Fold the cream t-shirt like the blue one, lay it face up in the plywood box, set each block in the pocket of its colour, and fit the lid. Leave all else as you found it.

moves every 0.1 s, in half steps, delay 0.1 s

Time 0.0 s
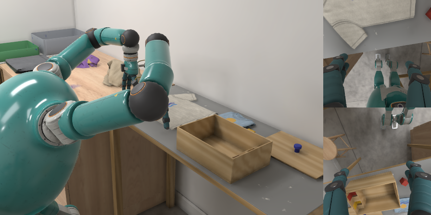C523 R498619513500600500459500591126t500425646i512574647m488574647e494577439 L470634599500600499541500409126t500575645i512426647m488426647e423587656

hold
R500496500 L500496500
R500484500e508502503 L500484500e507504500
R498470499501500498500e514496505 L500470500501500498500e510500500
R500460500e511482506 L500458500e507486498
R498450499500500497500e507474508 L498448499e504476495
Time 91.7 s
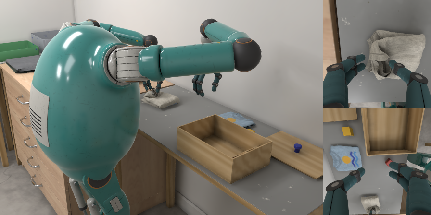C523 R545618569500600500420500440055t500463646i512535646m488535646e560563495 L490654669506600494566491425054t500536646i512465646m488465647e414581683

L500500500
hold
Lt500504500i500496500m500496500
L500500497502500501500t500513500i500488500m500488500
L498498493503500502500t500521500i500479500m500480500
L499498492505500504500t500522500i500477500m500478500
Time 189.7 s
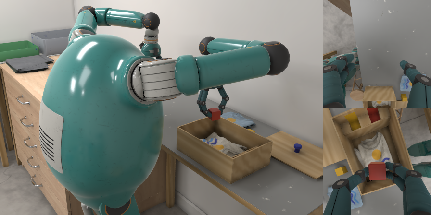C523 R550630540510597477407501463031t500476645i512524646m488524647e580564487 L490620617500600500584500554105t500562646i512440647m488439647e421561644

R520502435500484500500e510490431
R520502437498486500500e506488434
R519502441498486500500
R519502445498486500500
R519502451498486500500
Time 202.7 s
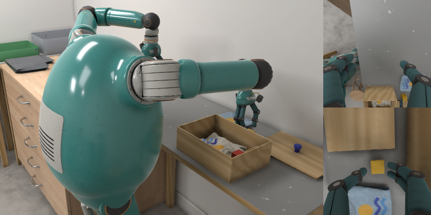C523 R589656567516597480421500439046t500468645i512531647m488531647e574581506 L490620617500600500584500554105t500562646i512440647m488439647e421561644

R500522500
R500520500
R502516498
R502508498
hold
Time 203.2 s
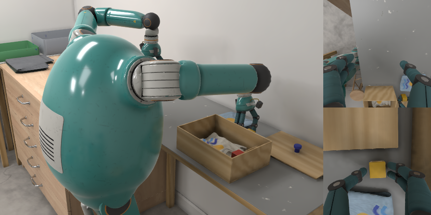C523 R589662567516597480421500438046t500468645i512531647m488531647e573584506 L490620617500600500584500554105t500562646i512440647m488439647e421561644

R500500500
hold
Rt500504500i500496500m500496500
R502502498t500505500i500495500m500495500
Ri500495500m500495500
Rt500505500i500495500m500495500
Rt500505500i500495500m500495500
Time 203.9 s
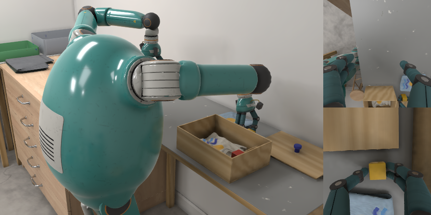C523 R589663566516597480421500438037t500472645i512526647m488526647e573585506 L490620617500600500584500554105t500562646i512440647m488439647e421561644

Ri500495500m500495500
Rt500501500i500499500m500499500
Rt500503499i500498499m500498499
Rt500507498i500495498m500495498
hold
Rt500507498
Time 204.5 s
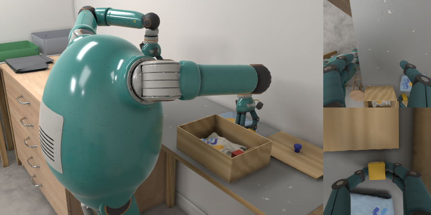C523 R589663566516597480421500438032t500475645i512524647m488524647e573585506 L490620617500600500584500554105t500562646i512440647m488439647e421561644

hold
hold
R500492500
R500482500
R500474500
R500472498
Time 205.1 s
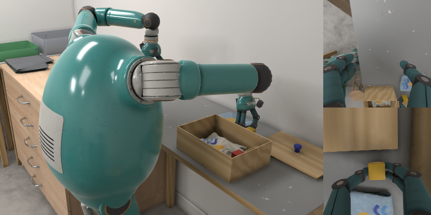C523 R589660566516597480421500438031t500475645i512523646m488523646e574584506 L490620617500600500584500554105t500562646i512440647m488439647e421561644

R498472500
R500470500
R500468500e504474500
R500466500
R498466500
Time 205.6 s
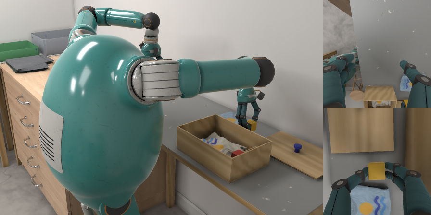C523 R589652566516597480421500438031t500475645i512523646m488523646e575579505 L490620617500600500584500554105t500562646i512440647m488439647e421561644

R500466500
R500464498
R498462494
R497462480
R494460464
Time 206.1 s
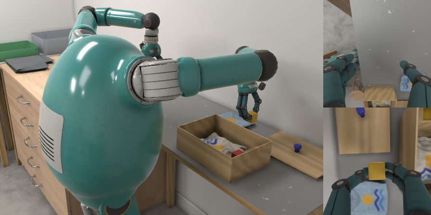C523 R589642565516597480421500438031t500475645i512523646m488523646e576573503 L490620617500600500584500554105t500562646i512440647m488439647e421561644

R491458450
R488462441500502500500
R488472437
R490482436
R490492438
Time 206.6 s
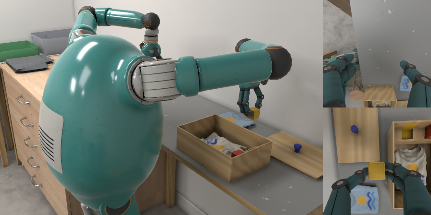C523 R586632550516597480421501439031t500475645i512523646m488523646e580567489 L490620617500600500584500554105t500562646i512440647m488439647e421561644

R488498439
R488502437e505488444
R488504435
R488502435
R490502438498502500500
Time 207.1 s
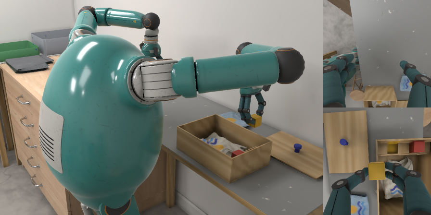C523 R583632533516597480421501439031t500475645i512523646m488523646e582564472 L490620617500600500584500554105t500562646i512440647m488439647e421561644

R491504444
R491504452
R494504462
R494504472
R497506478
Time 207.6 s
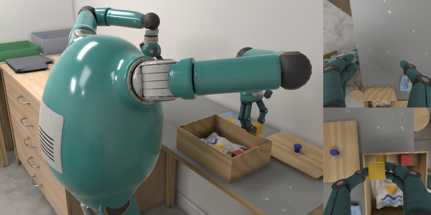C523 R581633519516597479420500440031t500475645i512523646m488523646e581563457 L490620617500600500584500554105t500562646i512440647m488439647e421561644

R497508484
R497510488
R499512490
R500514492
R500514494
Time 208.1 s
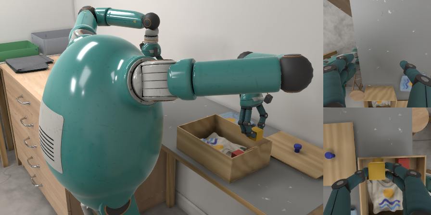C523 R581635515516597479420500440031t500475645i512523646m488523646e581563454 L490620617500600500584500554105t500562646i512440647m488439647e421561644

R500512496
R500510498
hold
R500502500
hold
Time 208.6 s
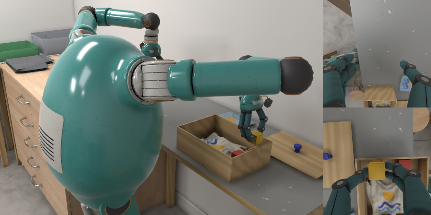C523 R581638515516597479420500440031t500475645i512523646m488523646e581565454 L490620617500600500584500554105t500562646i512440647m488439647e421561644

hold
R500504498
R500506498
R502510498
R502512498500502500500
R502516498
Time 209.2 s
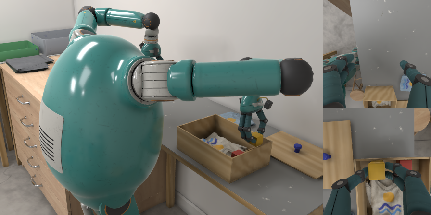C523 R581640514516597479420500440031t500475645i512523646m488523646e581565453 L490620617500600500584500554105t500562646i512440647m488439647e421561644

R500518500
R500520500
R500520500
R500518502
R500516502
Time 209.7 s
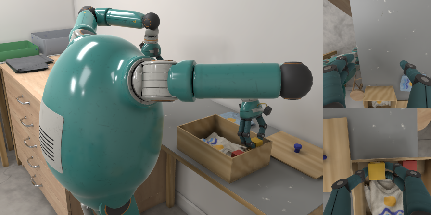C523 R581645514516597479420500440031t500475645i512523646m488523646e581569454 L490620617500600500584500554105t500562646i512440647m488439647e421561644

R500512500
R500510498
R500508500
R500508500
hold
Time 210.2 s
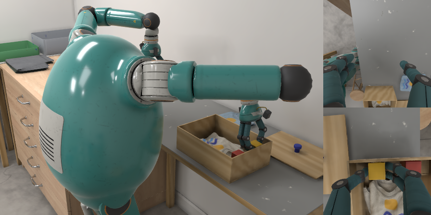C523 R581648514516596479420500440031t500475645i512523646m488523646e581570454 L490620617500600500584500554105t500562646i512440647m488439647e421561644

R500504502
hold
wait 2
R498498500
R498494502
R498488504
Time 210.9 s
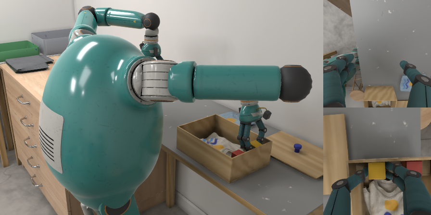C523 R581648514516597479420500440031t500475645i512524646m488523646e581570455 L490620617500600500584500554105t500562646i512440647m488439647e421561644

R498486504
R498488502
R498490502
hold
R500498500
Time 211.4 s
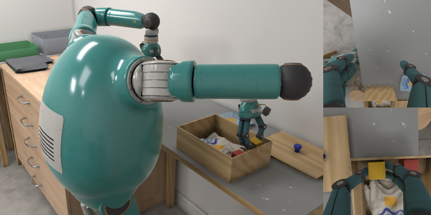C523 R580645515516597479420500440031t500475645i512524646m488523646e581569455 L490620617500600500584500554105t500562646i512440647m488439647e421561644

hold
hold
R500500500498500498500
R500500502496500496500
R500500502494500496500
R500500500492500494500e501494520
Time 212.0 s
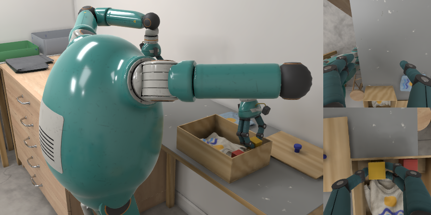C523 R580645515517596477420500440031t500475645i512524646m488523646e582569457 L490620617500600500584500554105t500562646i512440647m488439647e421561644

R500500500492500494500
R500502502492500494500
R500506498492500494500
R500504500494500494500
R502506498496502496500
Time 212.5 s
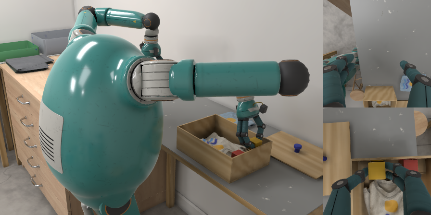C523 R581645515522593470420500440031t500475645i512524646m488523646e582569462 L490620617500600500584500554105t500562646i512440647m488439647e421561644

R504510496
R502508496
hold
hold
hold
